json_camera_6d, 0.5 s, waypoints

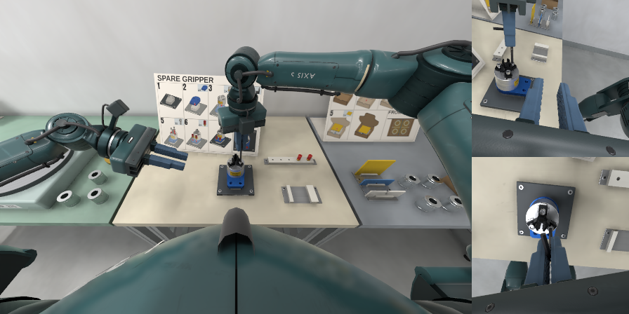R 15 -33 461, 0 68 73, 95 -23 21, 4. L -130 9 373, 92 28 28, -2 74 -67, 20. Base. Head 0 48. Camera 1345, 0 -67 -74
{"right": {"position": [0.015, -0.033, 0.461], "rotation": [-0.312, -0.697, 0.645, 0.950, -0.227, 0.213], "gripper": 0.004}, "left": {"position": [-0.130, 0.009, 0.373], "rotation": [0.393, -0.611, -0.688, -0.020, 0.742, -0.670], "gripper": 0.020}, "base": [0.000, 0.000, 0.000], "head": [0.002, 0.838]}

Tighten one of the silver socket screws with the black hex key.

{"right": {"position": [0.018, -0.032, 0.461], "rotation": [0.766, -0.471, 0.437, 0.643, 0.569, -0.513], "gripper": 0.000}, "left": {"position": [-0.130, 0.009, 0.373], "rotation": [0.393, -0.611, -0.688, -0.020, 0.742, -0.670], "gripper": 0.020}, "base": [0.000, 0.000, 0.000], "head": [0.003, 0.838]}
